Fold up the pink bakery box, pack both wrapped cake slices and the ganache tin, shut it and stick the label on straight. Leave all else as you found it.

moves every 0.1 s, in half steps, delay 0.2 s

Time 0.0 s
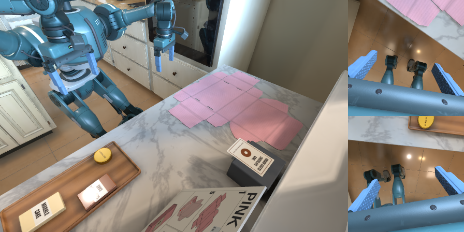C544 R428576363500600500455500411110e352523357 L489598435500600500455500411110e486554510

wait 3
Re500494498 L500502500e502496500
R500502500e500490496 Le502492502
Re499486494 Le502490502
Re499486494 Le502490502
Re501482494 Le502488502
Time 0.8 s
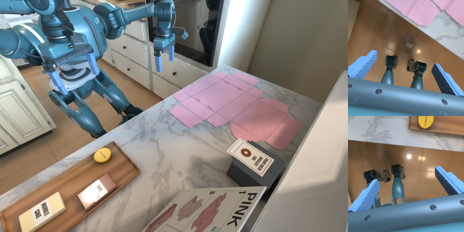C544 R428576363500600500455500411110e352522357 L489598435500600500455500411110e486553510

Re501480494 Le504486502
Re501476492 Le504484502
Re501476492 L500502500e504482502
Re503472492 Le504480502
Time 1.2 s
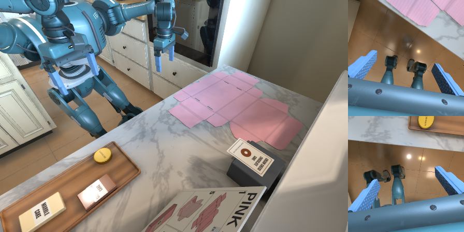C544 R428576363500600500455500411110e353519356 L489598435500600500455500411110e487550510

Re503470492 Le504478502
Re503468492 Le504476502
Re505470491 Le504478502
Re505470491 Le504478500
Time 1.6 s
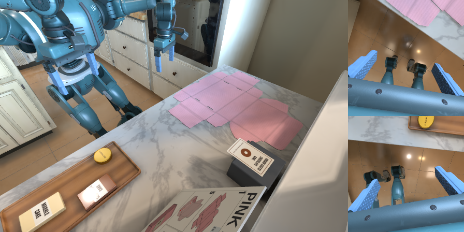C544 R428576363500600500455500411110e353513354 L489598435500600500455500411110e488546510

Re505470491 Le502480500
Re507470491 Le502480500
Re507468491 Le502478500
Re509466493 Le502478500
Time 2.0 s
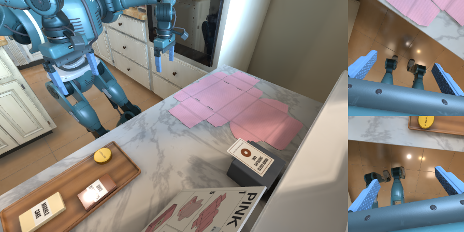C544 R428576363500600500455500411110e355506352 L489598435500600500455500411110e488541510

Re509468493 Le502478498
Re509470493 Le502480498
R500498500e509470493 Le502480498
Re511468493 Le500478498
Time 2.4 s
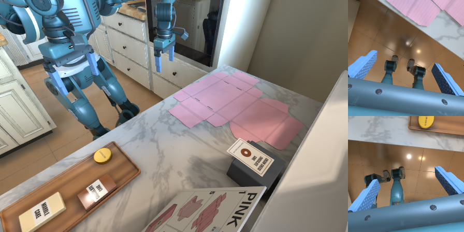C544 R428576363500600500455500411110e357500351 L489598435500600500455500411110e489537510

Re511468493 Le500478498
Re513468493 Le500478498
Re513468493 Le500478496
Re516468495 Le500478496
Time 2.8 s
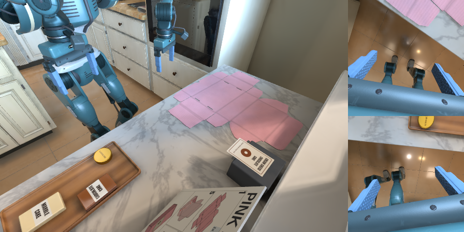C544 R428576363500600500455500411110e359493349 L489598435500600500455500411110e489532509

Re516470495 Le500480496
R500498500e514474495 Le500482496
Re510480495 Le500486498
Re508484497 L500498500e500490498
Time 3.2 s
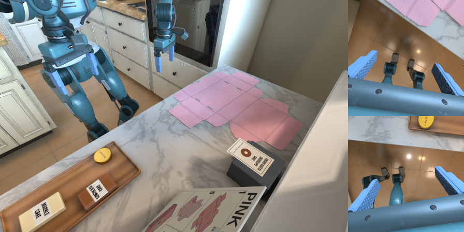C544 R428576363500600499455500411110e362487348 L489598435500600500455500411110e489528509

Re506488497 Le500492498
hold
R500498502e502492500 Le500494500
Re502494500
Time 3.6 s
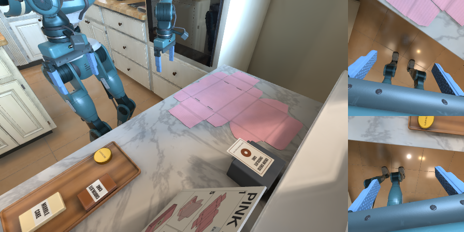C544 R427576363500600499455499411110e365483347 L489598435500600500455500411110e489526508

R500498500
hold
hold
hold
hold
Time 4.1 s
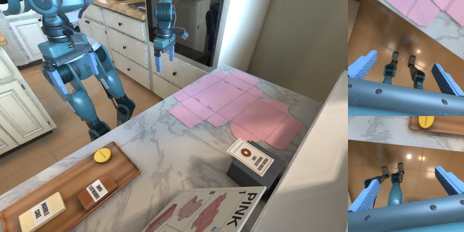C544 R427576363500600499455499411110e365482347 L489598435500600500455500411110e489525508

L502496498500502498500
L507492489498504498500e500504498
Re500500500 L514486481494506497500e498514498
R500500500502500500500 L522480472490508495500e498518500
L531472467487512491500e498518498
L539470462487514489500e496528498
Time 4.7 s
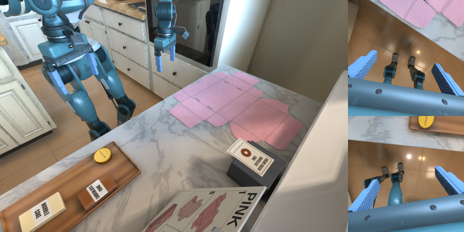C544 R427576363500600499455499411110e365483347 L490597433501600498453499412110e489526508

L547462462485514489500e496528496
L555460465485512487500e494532499
L564458472485510487500e493534495
L573458483487508487500e492538497
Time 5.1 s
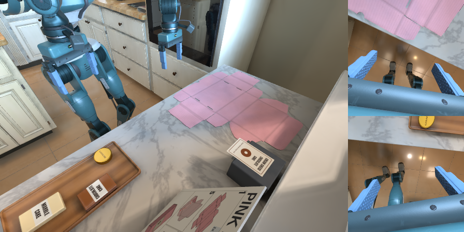C544 R427576363500600500455500411110e365482347 L498590425507599488444494417110e488531507

L580462497489506487500e490540499
L583470513491504487500e488544501
L585482530495500488500e488544503
L587494546497498492500e486544503
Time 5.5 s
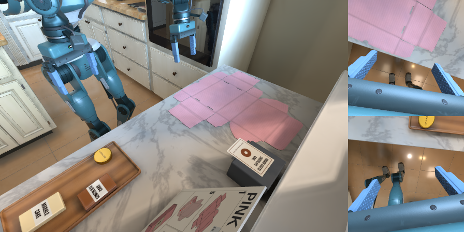C544 R427576363500600500455500411110e365482347 L513581421515596477439491422110e486539506

L582506559500496496500e484544503
L575520574504494500500e484540505
L564536585508494501500e482542506
L552544590509494505500e483540508
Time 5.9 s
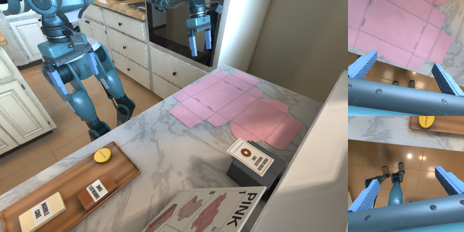C544 R428576363500600500455500411110e365482347 L531579430520595475439492421110e483548507

L540552591509494509500e481538508
L528556588509496511500e483534508
L516558583509496511500e483532508
L507554574509496511500e485526507
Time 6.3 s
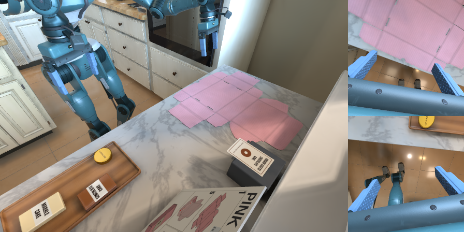C544 R427576363500600500455500411110e365483347 L542588449517597480442494419110e480556508

L500548564507498511500e487522507
L499538550505498510500e490516503
L497530536505498508500e492512503
L496518522e498508500
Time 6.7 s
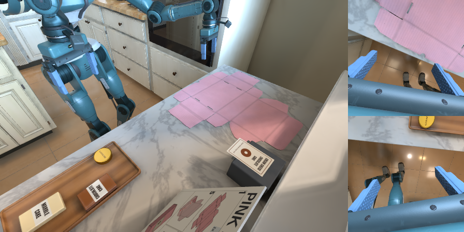C544 R427576363500600500455500411110e365483347 L544599464509599486444493417110e477561510

L497508512502500502500
hold
hold
hold
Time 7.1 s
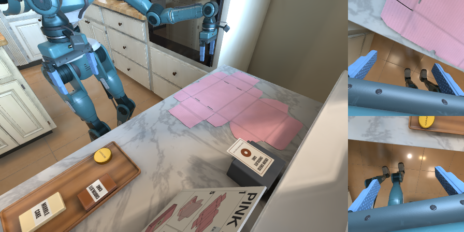C544 R427576363500600500455500411110e365483347 L544604470505599488445493417110e475564510

hold
R500500498500502498500
R502500496502508496500
R501502492503514494500e490500501
R503502488505518491500
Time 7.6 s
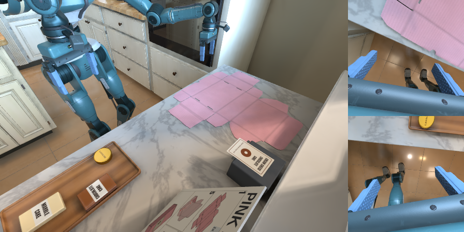C544 R428576362501600500454501411110e364483347 L544604470505599488445493417110e475563510

R503502486505524490500
R504504482509532487500e469508495
R506504479511538483500e466510497
R506506475514542481500e457516496 L500502500
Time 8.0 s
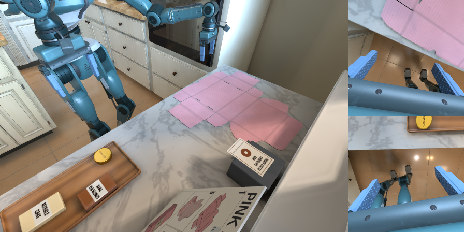C544 R428577360508600503441507419110e361484346 L544604470505599488445493417110e475563510

R506506475516546478500e453522494
R510506473520552476500e449526495
R512508473524556474500e447534495
R514512473530560473500e445542495
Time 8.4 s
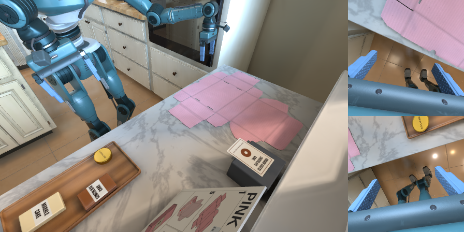C544 R429578355524597509422525443110e352487345 L544604470505599488445493417110e475563510

R516512474534562471500e447546497
R520512476539566468500e447556497
R530508479547570466500e449566497
R542502478555572461500e458580498
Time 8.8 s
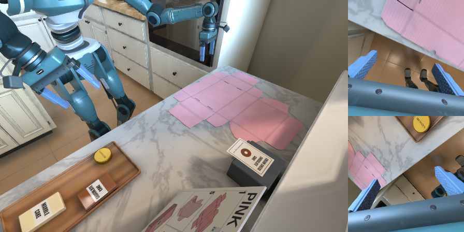C544 R432580349548587514414550489110e341495344 L544604470505599488445493417110e475564510

R556492477562572456500e464592499
R562484474568570454500e476596502
R564482474572568453500
R564486476578564453500
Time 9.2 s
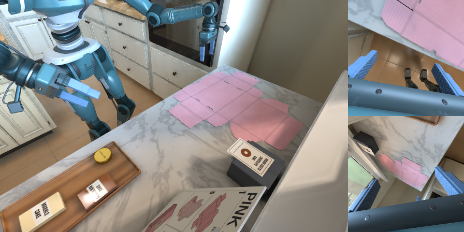C544 R442580345578562512442562553110e332512344 L544604470505599488445493417110e475564510

R566490480584562450500
R567492486588556452500e529608511
R570494496590552452500e545602512
R573498507592544452500e560600517
